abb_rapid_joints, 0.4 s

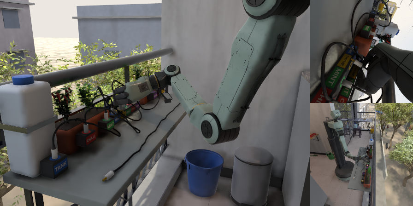R joints 20 17 99 69 -89 -137, 676 17 78, 86 31 -40, -34 94 0, 5, tips 22 40 129, 24 75 131, 8 52 89, -13 49 80. Torso joints 536. Base. Camera -155 613 371, 68 -68 -28, -70 -71 0
MoveAbsJ [20.5,16.7,99.3,68.8,-89.1,-137.3], vmax, fine, tool0;
g_MoveTo 4.7;
Set_thumb [22.1,39.7,129.2];
Set_index [23.6,75.0,130.5];
Set_middle [8.1,52.1,89.4];
Set_ring [-13.4,48.6,79.6];
Set_torso [536.4];
Set_base [0.0,0.0,0.0];

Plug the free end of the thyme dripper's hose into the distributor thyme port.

MoveAbsJ [20.5,16.7,99.3,68.8,-89.0,-137.2], vmax, fine, tool0;
g_MoveTo 4.0;
Set_thumb [22.7,38.8,129.3];
Set_index [23.6,73.2,131.3];
Set_middle [8.0,52.1,89.3];
Set_ring [-13.5,48.6,79.7];
